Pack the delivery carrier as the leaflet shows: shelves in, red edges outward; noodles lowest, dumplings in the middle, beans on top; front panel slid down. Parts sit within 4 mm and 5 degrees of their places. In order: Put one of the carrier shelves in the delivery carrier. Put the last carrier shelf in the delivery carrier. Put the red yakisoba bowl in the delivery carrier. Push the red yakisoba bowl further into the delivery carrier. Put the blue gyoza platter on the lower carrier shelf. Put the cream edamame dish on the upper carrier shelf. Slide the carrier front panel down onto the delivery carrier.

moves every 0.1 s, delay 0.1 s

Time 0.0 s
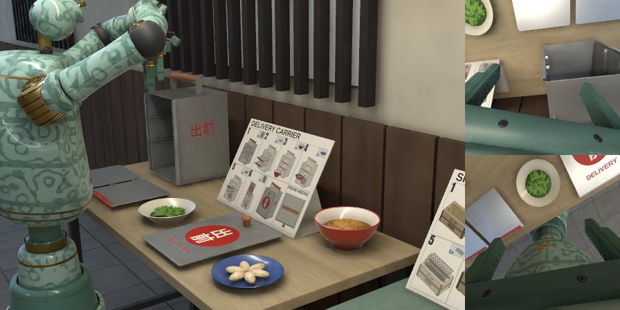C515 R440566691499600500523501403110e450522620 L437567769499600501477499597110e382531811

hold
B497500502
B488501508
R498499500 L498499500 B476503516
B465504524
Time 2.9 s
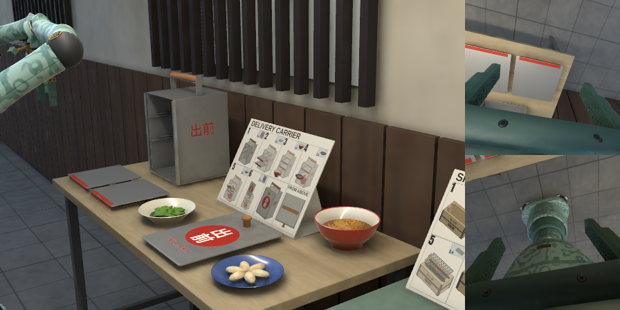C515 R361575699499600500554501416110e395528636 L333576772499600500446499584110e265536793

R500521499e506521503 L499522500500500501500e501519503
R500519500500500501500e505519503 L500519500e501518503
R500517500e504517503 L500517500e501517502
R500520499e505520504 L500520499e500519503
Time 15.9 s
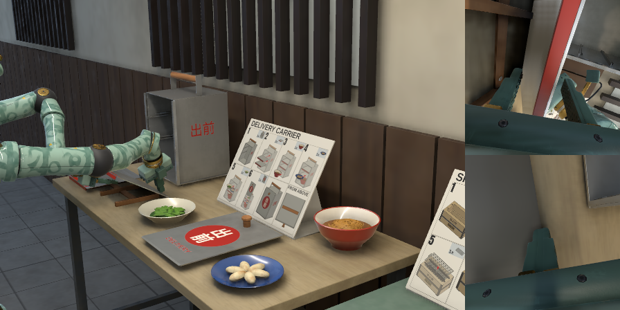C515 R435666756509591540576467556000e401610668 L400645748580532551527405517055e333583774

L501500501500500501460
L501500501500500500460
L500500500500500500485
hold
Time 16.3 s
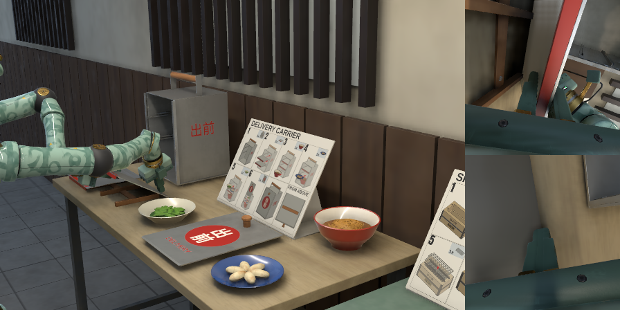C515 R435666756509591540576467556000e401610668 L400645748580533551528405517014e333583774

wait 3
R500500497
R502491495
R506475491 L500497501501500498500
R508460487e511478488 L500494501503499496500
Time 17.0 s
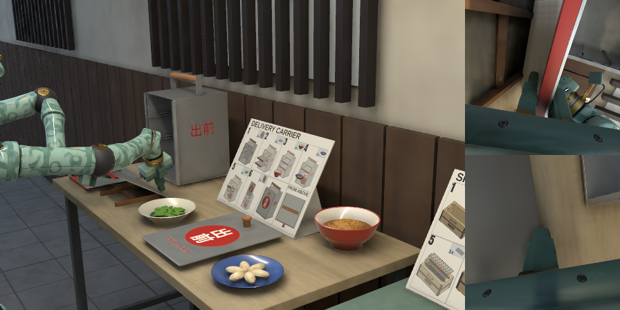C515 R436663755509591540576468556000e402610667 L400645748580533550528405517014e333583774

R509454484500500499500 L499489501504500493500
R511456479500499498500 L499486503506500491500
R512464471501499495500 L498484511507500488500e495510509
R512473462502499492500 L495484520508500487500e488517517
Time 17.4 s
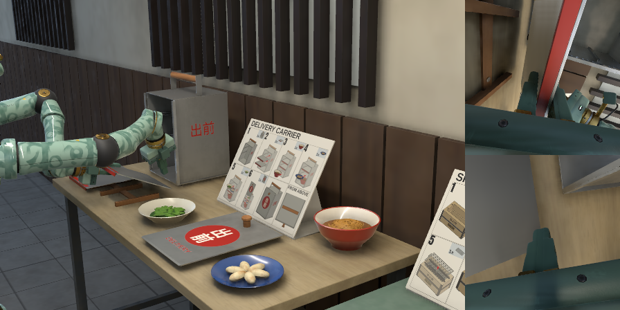C515 R440645747511591540575466556000e407601660 L400640749583521552518402510014e333584774

R512479455502498490500 L491485531509500485500e477524528
R511483451502497489500 L489485538510499484500e470527532
R511485450502497488500 L488486541510499485500e467523531
R512486449503498488500 L488487538509499486500e469519525
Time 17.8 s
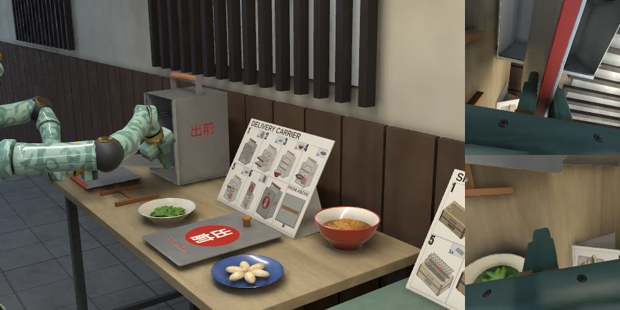C515 R445636728524587544567452557000e415598638 L396634763585496553497400497014e325592784

R512485448503498488500 L491490530507499489500e475515518
R511485449503497488500 L494494519505500493500e483511511
R511486451502497488500 L496496509503500496500
R511487455502498489500
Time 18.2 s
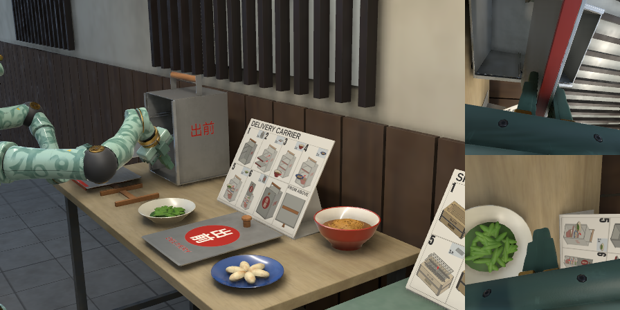C515 R450630707537579549555439557000e415598613 L393631774583480552483402488014e314598793

R508489466502499492500
R505493477501499494500
R502497489
hold
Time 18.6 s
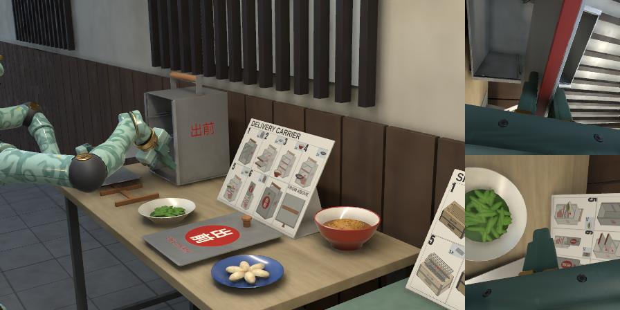C515 R453626694545573551547432556000e411599598 L393631774583479552483402488014e313599793

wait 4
L499498499
hold
hold
hold
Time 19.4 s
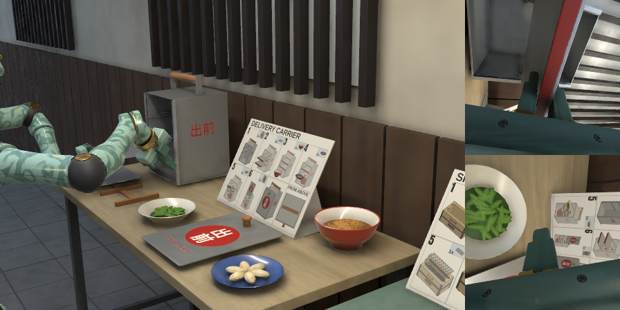C515 R454626694545573551547432556000e411599597 L393631774583479552483402488014e313599793

L503500502500499499500
L507500504
L511501506500499499500
L514501509
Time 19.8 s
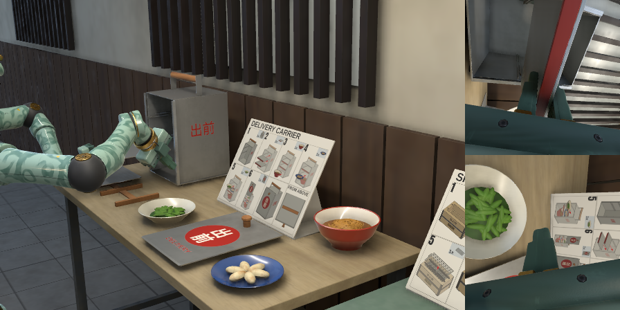C515 R454626694545573551547432556000e411599597 L395631775582479553483402488014e314599793

L516501510500500500500e502502499
L516500510499500501500e501501499
L516500511e501502499
L519500512e503502498
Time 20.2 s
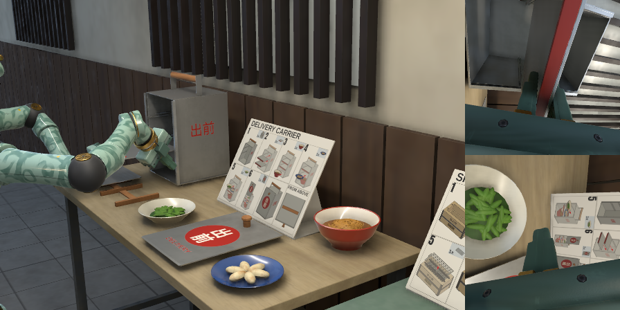C515 R454626694545573551547432556000e411599597 L402632780582480554483402489014e315599792

L522501514
L525500516
L528500518e509502493
L531500520e510504492
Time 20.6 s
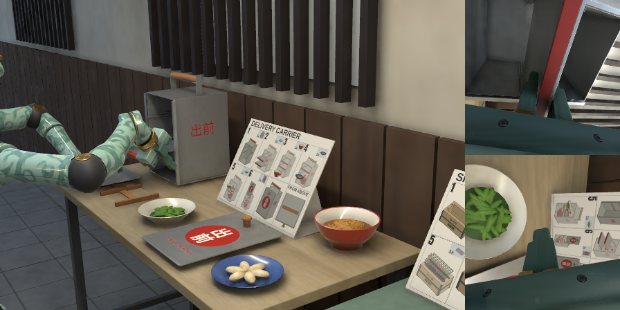C515 R454626694545573551547432556000e411599597 L412632786582480554483402489014e318600790

L533500521e515503488
L534499522e515505487
L534499521500500499500e515509485
L533500521e517511482
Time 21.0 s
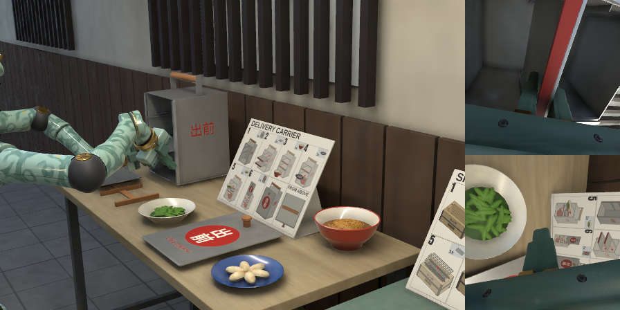C515 R454626694545573551547432556000e411599597 L427632796582480554483402488014e324601785

L531500520e516514481
L529500518500500500500e516515479
L521499513
L514499508
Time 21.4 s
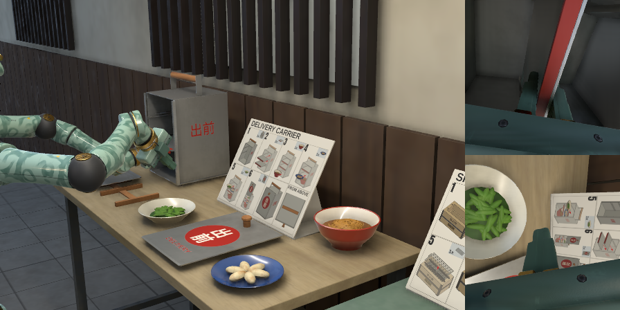C515 R454626694545573551547432556000e411599597 L440632804582479553483402488014e331607777

L509499505
L505499503
L502500501
hold
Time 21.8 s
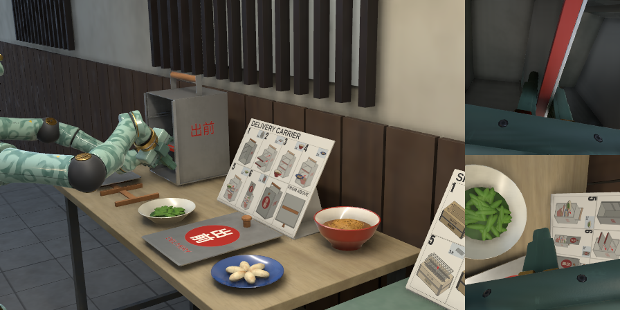C515 R453626694545573551547432556000e411599597 L444632807582479553483402488014e334609772

hold
L500499499
L500499499500500500528
hold
hold
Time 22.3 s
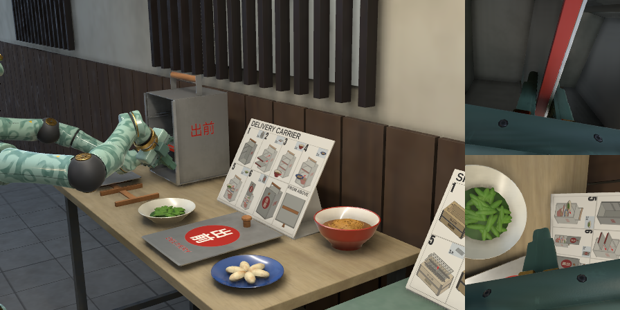C515 R453626694545573551547432556000e411599597 L444632807582479553483402488031e335610772

hold
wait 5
L499500500
hold
hold
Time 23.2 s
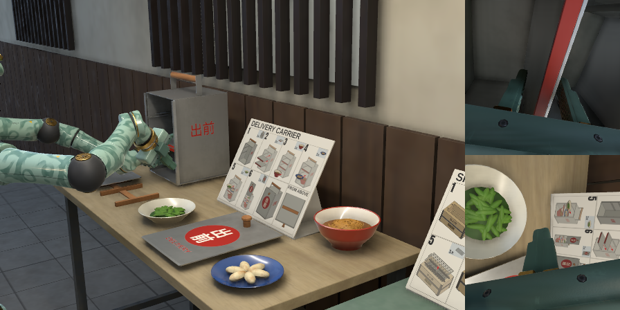C515 R454626694545573551547432556000e411599597 L444633806582479553483402488042e335610772

hold
L495500497
L489502494
L482503489
R498499500500500500540 L476504485
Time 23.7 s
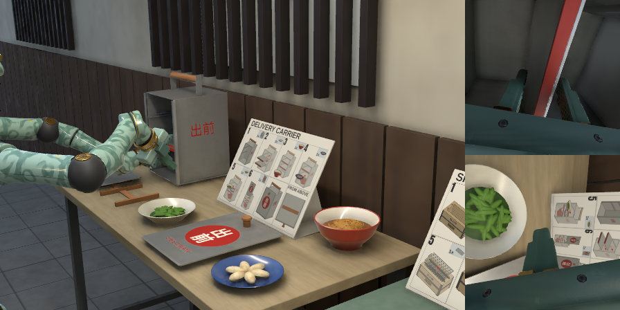C515 R454626694545573551547432556000e411599597 L442633805582479554483402488042e333609774

R493500504501501499540 L471505481e482496521
R486501509502502498540 L469505480500500500460e482497519
R476504516503502497525 L472505480499501502460e484497516
R467505522504503495500 L477505482497501504460e485495514
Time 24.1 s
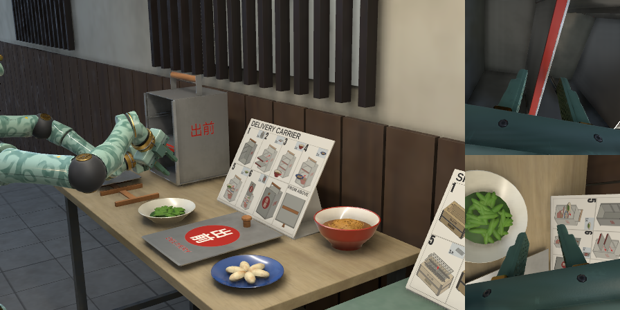C515 R451627695547572552547431555040e411599598 L430636798582480554484402488041e326607783

R461506526504504494500 L487506485494501508500e490490510
R459507528504505495500 L495508488492502513500e495485506
R459507528505505495500 L500508489491503515500e497481504
R457507528505504494500 L501509489491503515500e499480502
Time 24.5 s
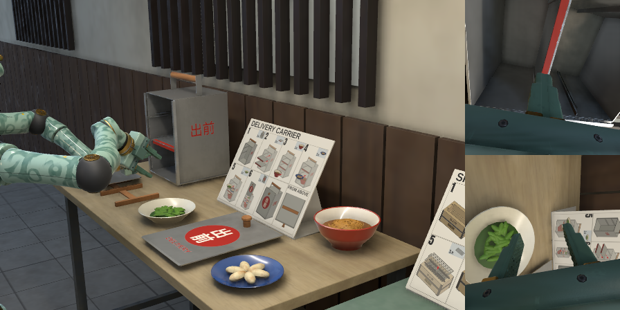C515 R436629706555565553544424548055e414602606 L424639792584494553495400496000e321603787

R458507528505504494500 L502509490490503516500
R458507528505505494500 L502508490490503516500
R458506528505505494500e497512555 L501508490490503516500
R458506528505505495500e492513556 L501509489490502516500
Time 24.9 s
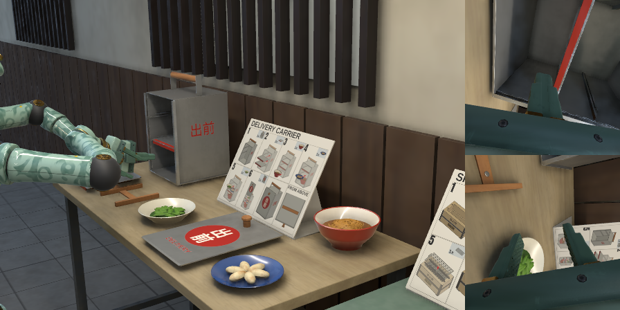C515 R418632718564556553539417539055e415607625 L425643788585521549518402510000e321595788

R458506528505505495500e486517557 L501509489490502516500
R458507527505505494500e480522556 L500508489491503516500
R459507527505505494500e475526554 L499508489491503516500
R459506527505504494500 L499508489490503516500e506485492
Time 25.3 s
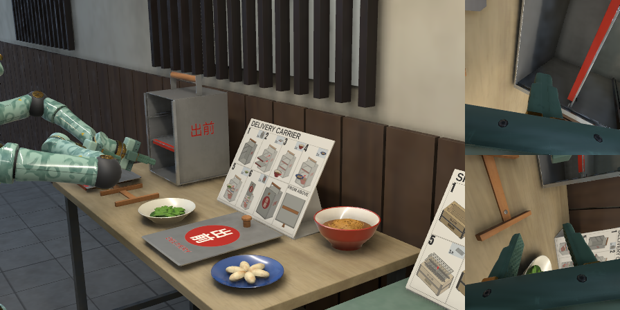C515 R400635731572546552535411530055e409614649 L426647784578546541541411522000e323587785

R460505526505504494500 L500507489490502516500e505491493
R463504524504504494500 L499506488490502516500
R471504518503503496500 L498508488490503516500
R481502511503502497500 L499507489490503516500
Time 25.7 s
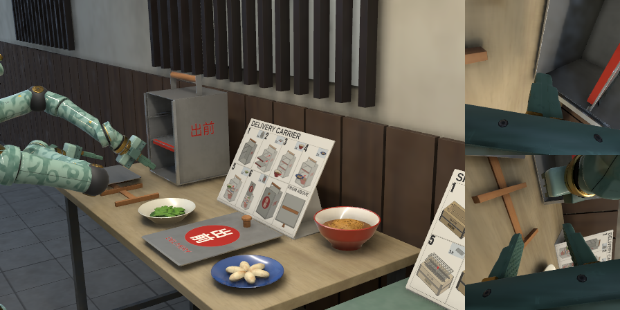C515 R384638742578536550528407522055e395626668 L425650779566569531560427532000e326582782

R491501505 L499507489490503516500
L499507487490503516500
L498506488491502516500
L498506489491502514500
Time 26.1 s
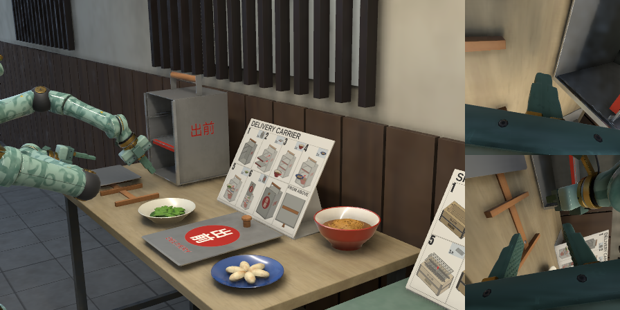C515 R379638745580533550526405519055e389630672 L425654774549585517576448539000e330583777

R499499499 L498504491493502511500
L499502494496502507500
L499501497498501503500
hold
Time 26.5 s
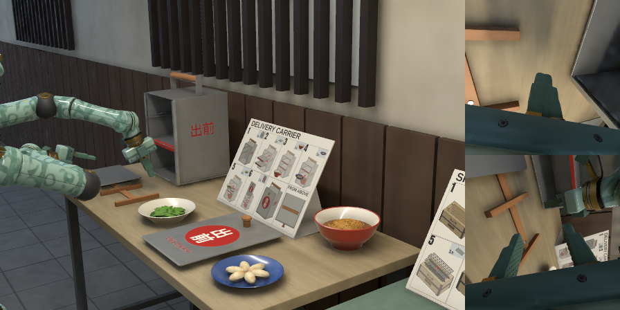C515 R379638745580533550526405519055e389630672 L425656771534594507585466541000e335588773

hold
hold
B500501500
B500507500
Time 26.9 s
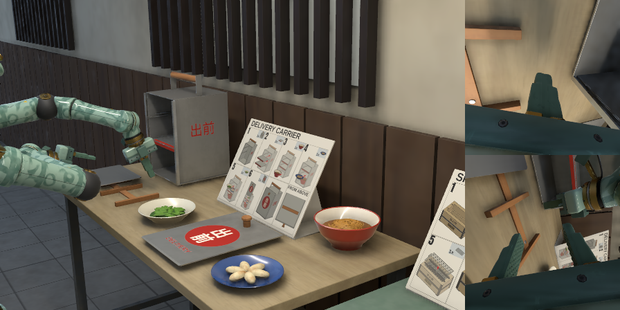C515 R379638745580533550526405519055e389630672 L425656771534594506585467541000e335588773

B500518500
B500531500
B500543500
B500551500
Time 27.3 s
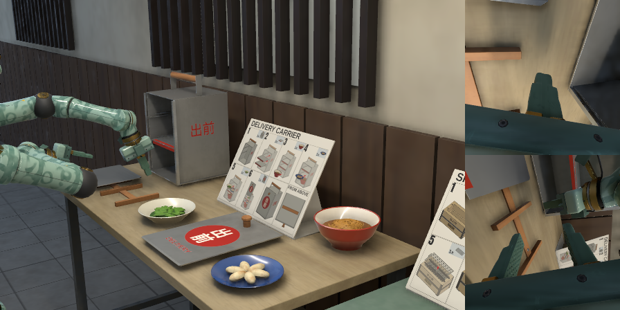C515 R374638753580533550526405519055e385630678 L419656779534594506585467541000e331588779

B500555500
B501557500
B501556500
B500550501
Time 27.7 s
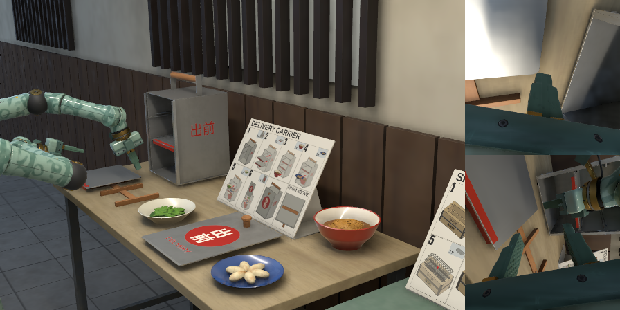C515 R361638773580533550526405519055e373630698 L407656799534594506585467541000e319588798

B500541501
B500530500
B500517500
hold
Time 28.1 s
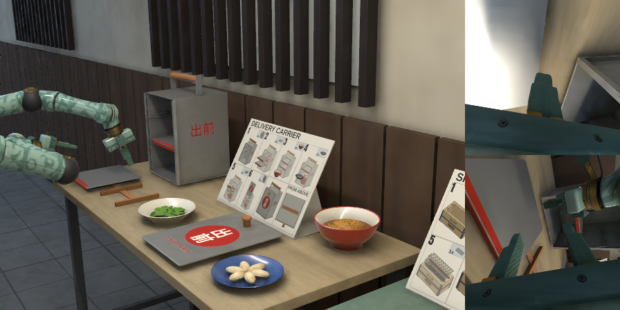C515 R352638787580533550526405520055e364630713 L398656812534594506585467541000e309588813

hold
hold
hold
hold
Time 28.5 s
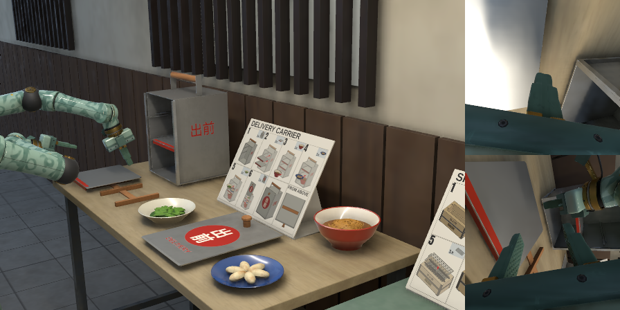C515 R352638787580533550526405519055e363630714 L398656813534594506585467541000e308588815

hold
hold
L500504499
R500499500 L500510499
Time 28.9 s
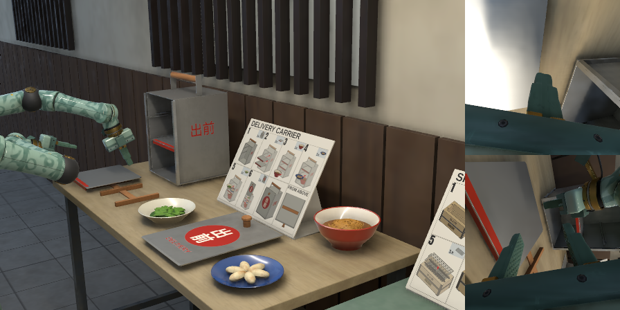C515 R352638787580533550526405519055e363630714 L398656813534594506585467541000e308588815

R501499500 L501515498
R501499500500501500500 L501516499
L500513499
L500509500500500500500
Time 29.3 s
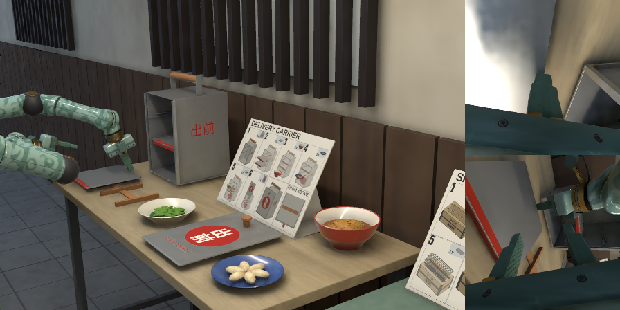C515 R353638787580533550526406519055e363630714 L398662812534594506585467541000e309592814

L500509500
L500511500
L500513500
L500513499
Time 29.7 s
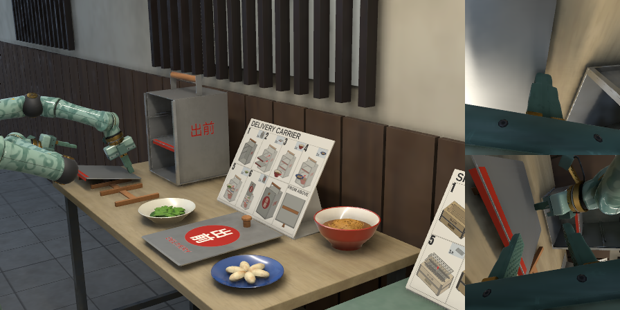C515 R352638787581533550526405519055e363630714 L398664812534594506585467541000e310594813

R501500500 L499511499
L499510499
hold
hold
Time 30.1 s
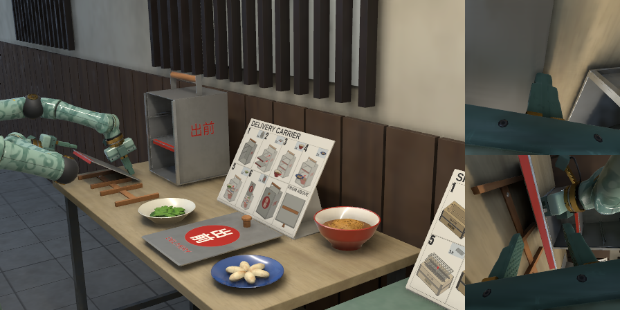C515 R352638787581532550526405519055e363630714 L399666812535594506585466541000e310595813

hold
hold
R501500501
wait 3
R506502504
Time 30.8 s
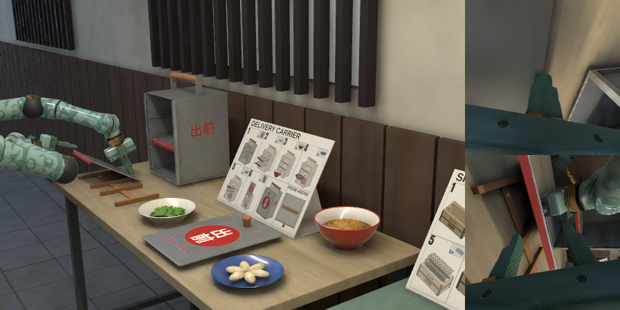C515 R353638787581533550526405519055e363630714 L399666812535594506585466541000e310595813

R513505509
R521509514
R526512517500499500500
R527511517e511473500
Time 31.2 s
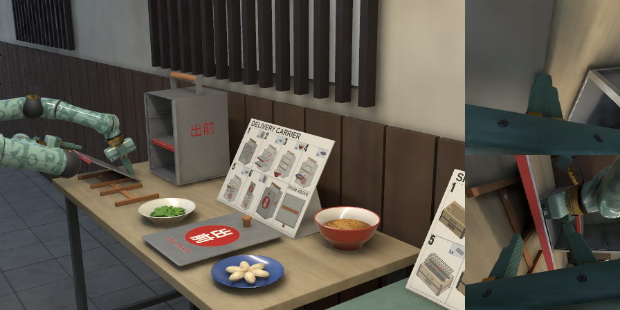C515 R357640790581532549526405519055e366624715 L399666812535594506585466541000e310595813

R525509515e508479501
R518507511e505487500
R512505507
R506502504
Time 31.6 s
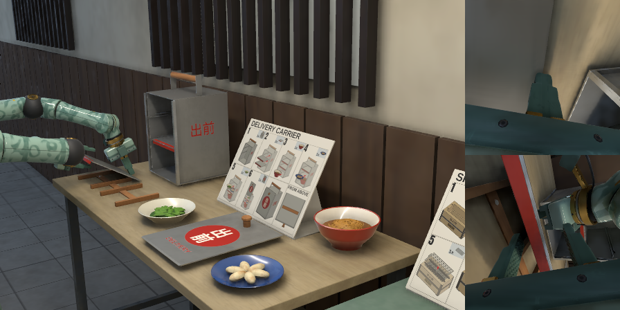C515 R368644796581532550526405519055e369615715 L399666812535594506585466541000e310595813

L498509498
hold
R500500500500500500460
R500500500500500500460
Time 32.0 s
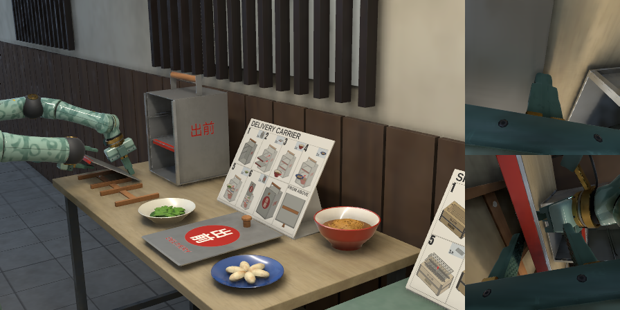C515 R369645797580532550526405519055e369614715 L399666812535594506585466541000e310595813

R500501500500500500462
hold
hold
hold
L497502501
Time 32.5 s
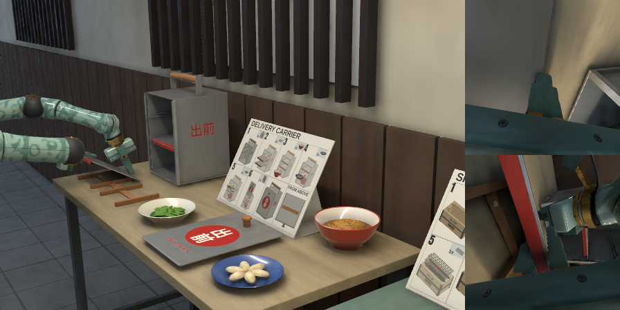C515 R369645797580532550526405519014e369615715 L399666812535594506585466541000e310595813

R500499500500500500500 L496493504
L493477509
L492461512e490475510
R500499500 L491454513500500499500e487472512
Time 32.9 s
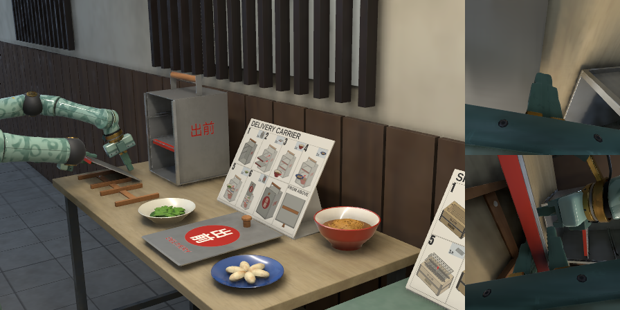C515 R369645797580533550526405519014e369615715 L397659815534594506585467541000e308593815

L488455513501501498540e483473515
L482460512503502495540e473471521
L475465509504502491540
L469470506505503487540
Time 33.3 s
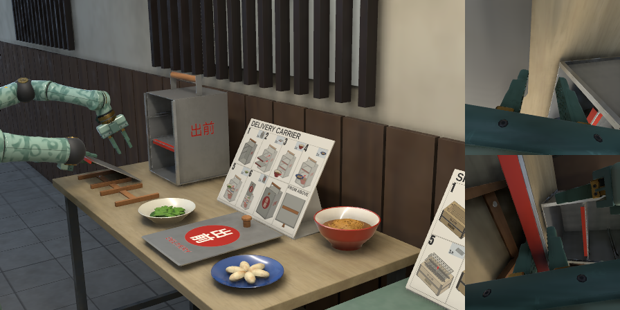C515 R369645798580533550527406519014e370615715 L391642820540591508583460538049e300580822

L465474504506503485540
L463476503506504484533
L464476503506504484500
R499497500501500498500 L464475503507504484500
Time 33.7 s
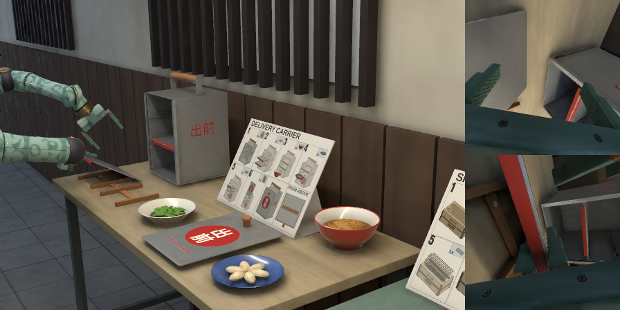C515 R369645798580533550526406519014e369615715 L377630823560579513574439530110e279571834

R499494499502500496500 L464475502507503485500
R501489499504500493500 L463474502507503484500
R503483497506500491500 L463474503507504484500
R508476492507500489500 L463474503506504484500
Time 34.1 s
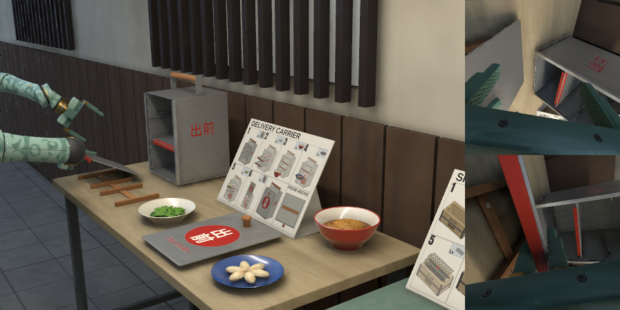C515 R370642797582525551520403516014e369615715 L362620824577561518558421519110e257573842

R514471485507500488500e513490487 L463474503506504484500
R523467478507500488500e519484480 L464475502507503484500
R528463474508500489500e522481473 L467477502507503485500
R530461471508501489500e522479470 L475482502505503489500
